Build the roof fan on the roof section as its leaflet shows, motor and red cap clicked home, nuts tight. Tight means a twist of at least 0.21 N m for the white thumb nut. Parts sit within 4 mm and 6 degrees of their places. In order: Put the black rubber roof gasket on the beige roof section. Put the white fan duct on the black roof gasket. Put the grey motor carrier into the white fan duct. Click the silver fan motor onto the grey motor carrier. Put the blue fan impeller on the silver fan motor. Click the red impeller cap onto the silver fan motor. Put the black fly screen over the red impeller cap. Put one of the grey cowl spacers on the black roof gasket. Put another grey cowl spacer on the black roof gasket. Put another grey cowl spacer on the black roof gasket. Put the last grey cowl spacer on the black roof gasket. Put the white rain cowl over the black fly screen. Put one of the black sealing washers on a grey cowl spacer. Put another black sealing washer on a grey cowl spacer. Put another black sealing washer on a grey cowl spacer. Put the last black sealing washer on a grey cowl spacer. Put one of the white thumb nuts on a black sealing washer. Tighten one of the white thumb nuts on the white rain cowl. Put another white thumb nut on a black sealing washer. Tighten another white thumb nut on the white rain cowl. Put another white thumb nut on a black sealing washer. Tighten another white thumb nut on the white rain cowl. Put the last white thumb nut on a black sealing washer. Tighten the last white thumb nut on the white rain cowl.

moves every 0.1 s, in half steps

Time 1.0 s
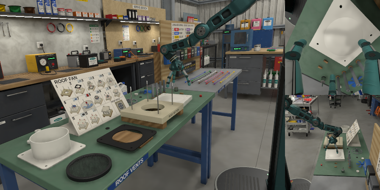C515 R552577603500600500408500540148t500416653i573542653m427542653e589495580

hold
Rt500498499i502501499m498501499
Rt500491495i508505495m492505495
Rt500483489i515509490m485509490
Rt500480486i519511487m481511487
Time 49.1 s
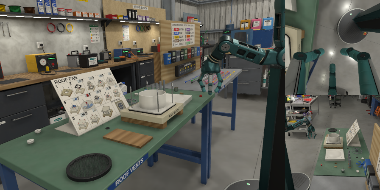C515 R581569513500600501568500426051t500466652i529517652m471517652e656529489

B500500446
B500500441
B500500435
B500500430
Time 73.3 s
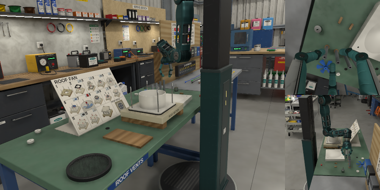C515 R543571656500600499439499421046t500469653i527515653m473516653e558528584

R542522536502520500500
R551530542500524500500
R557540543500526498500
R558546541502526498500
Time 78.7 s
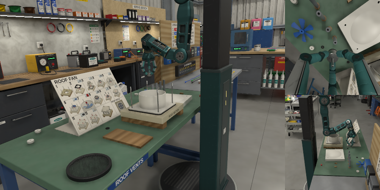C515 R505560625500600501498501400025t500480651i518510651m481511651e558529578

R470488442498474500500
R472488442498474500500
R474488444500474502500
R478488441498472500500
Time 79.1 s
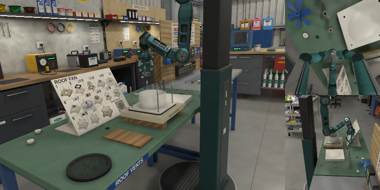C515 R499557613499600501518501402025t500480651i518510651m481511651e559529577

R479488435498470500500
R480486431498470502500
R481484425498468502500
R483484424500466500500i471485480
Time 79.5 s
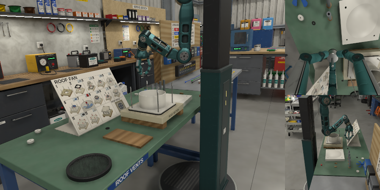C515 R495554599499600500537501407025t500480651i518510651m481511651e559529577

R486484422500464500500i471485480
R490484421498464500500i471485480
R494484420498464500500i471485480
R497484418498464500500i471485480
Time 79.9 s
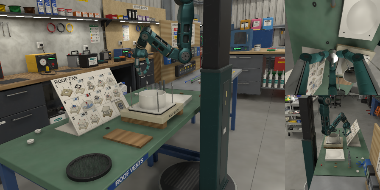C515 R492551580500600501564501423025t500480651i518510651m481511651e558529576

R501484417498464500500i471485480
R505484420498464500500i471485480
R508484424498466500500i471485480
R510490435498472500500i471485480
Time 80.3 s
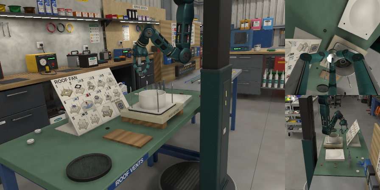C515 R493548564500600501580501440025t500480651i518510651m481511651e556529574

R510498447498476500500i471485480
R513508450498476500500i471485480
R517516442498474500500i471485480
R522522435498472500500i471485480
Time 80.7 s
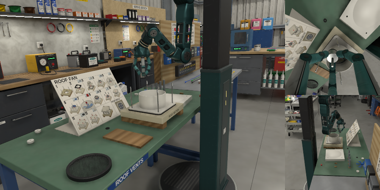C515 R495548551500600500590501457025t500480651i518510651m481511651e557529574

R527526432498468500500i471485480m529484481
R531528430498466500500i471485480m529484481
R533528433498468500500i471485480m529484481
R530528447498472500500i471485480m529484481
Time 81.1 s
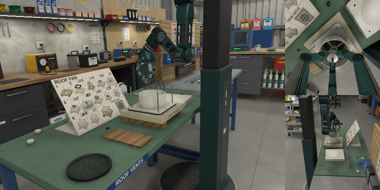C515 R502555534500600500599500483025t500480651i518510651m481511651e559529574

R524528460498478500500i471485480m529484481
R515536474498488500500i471485480m529484481
R509546485i471485480m529484481
R505556495500498500500i471485480m529484481
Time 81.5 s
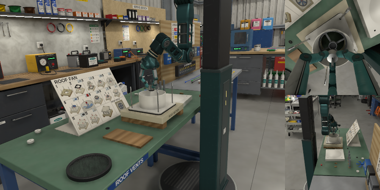C515 R506562528500600500600500494025t500480651i518510651m481511651e561529576

R502560498i471486481m529484481
R500552500i471486481m529484481
R500540500i471486480m529484481
R500522502i471486480m529484481
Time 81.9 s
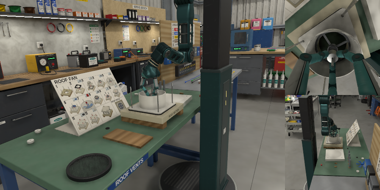C515 R506575528500600500600500495025t500480651i518510651m481511651e563529579

Ri471486480m529484481
R500498500i471486481m529484481
Ri471486481m529484481
Ri471486481m529484481
Ri471486481m529484481
R500502500i471486481m529484481
